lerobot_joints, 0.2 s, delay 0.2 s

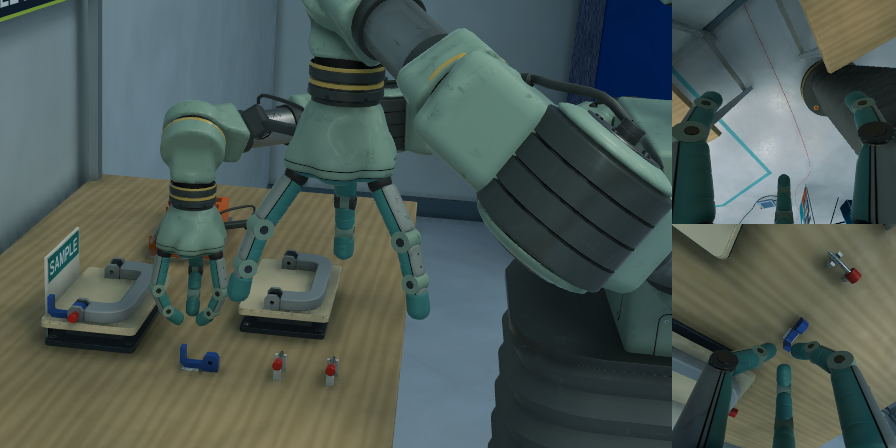R joints 88 26 -90 69 -126 107 93, 610 -180 76, -1 0 -100, -11 99 0, 20, tips 0 -19 146, 16 9 146, -15 9 146. L joints 128 58 -95 113 -111 136 -82, 381 303 325, 0 0 -100, 0 -100 0, 142, tips 0 82 147, 71 -41 147, -71 -41 147. Torso joints 364. Base. Camera 305 1169 647, 8 -95 -30, -99 -11 6
{"right_j1.pos": 87.7, "right_j2.pos": 25.7, "right_j3.pos": -90.0, "right_j4.pos": 68.7, "right_j5.pos": -125.9, "right_j6.pos": 107.4, "right_j7.pos": 92.5, "right_grip.pos": 14, "right_thumb_x.pos": 0.0, "right_thumb_y.pos": -18.7, "right_thumb_z.pos": 146.4, "right_index_x.pos": 15.5, "right_index_y.pos": 8.8, "right_index_z.pos": 146.2, "right_middle_x.pos": -15.5, "right_middle_y.pos": 8.9, "right_middle_z.pos": 146.1, "left_j1.pos": 127.6, "left_j2.pos": 57.9, "left_j3.pos": -94.9, "left_j4.pos": 112.9, "left_j5.pos": -111.5, "left_j6.pos": 135.7, "left_j7.pos": -82.4, "left_grip.pos": 100, "left_thumb_x.pos": 0.0, "left_thumb_y.pos": 82.0, "left_thumb_z.pos": 146.6, "left_index_x.pos": 71.1, "left_index_y.pos": -41.1, "left_index_z.pos": 146.5, "left_middle_x.pos": -71.1, "left_middle_y.pos": -41.0, "left_middle_z.pos": 146.5, "t1.pos": 364.5, "forward.pos": 0.0, "left.pos": 0.0, "turn_left.pos": 0.0}

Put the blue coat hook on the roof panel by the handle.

{"right_j1.pos": 85.2, "right_j2.pos": 23.9, "right_j3.pos": -88.9, "right_j4.pos": 66.0, "right_j5.pos": -127.1, "right_j6.pos": 105.7, "right_j7.pos": 98.4, "right_grip.pos": 15, "right_thumb_x.pos": 0.0, "right_thumb_y.pos": -19.4, "right_thumb_z.pos": 146.5, "right_index_x.pos": 16.4, "right_index_y.pos": 9.3, "right_index_z.pos": 146.5, "right_middle_x.pos": -16.2, "right_middle_y.pos": 9.4, "right_middle_z.pos": 146.5, "left_j1.pos": 127.6, "left_j2.pos": 58.0, "left_j3.pos": -94.9, "left_j4.pos": 112.9, "left_j5.pos": -111.5, "left_j6.pos": 135.7, "left_j7.pos": -82.4, "left_grip.pos": 100, "left_thumb_x.pos": 0.0, "left_thumb_y.pos": 82.0, "left_thumb_z.pos": 146.6, "left_index_x.pos": 71.1, "left_index_y.pos": -41.1, "left_index_z.pos": 146.5, "left_middle_x.pos": -71.1, "left_middle_y.pos": -41.0, "left_middle_z.pos": 146.5, "t1.pos": 364.5, "forward.pos": 0.0, "left.pos": 0.1, "turn_left.pos": 0.0}
